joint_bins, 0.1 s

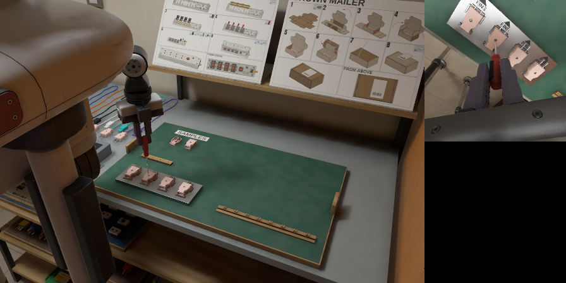R joints -80 100 79 136 75 90 71, 559 59 971, 0 0 -100, 79 -61 0, 15. Torso joints 634. Base. Camera -130 -481 1505, 76 37 -54, 43 -90 0

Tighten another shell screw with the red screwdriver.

127 130 128 129 128 126 86 12 127 128 128 128
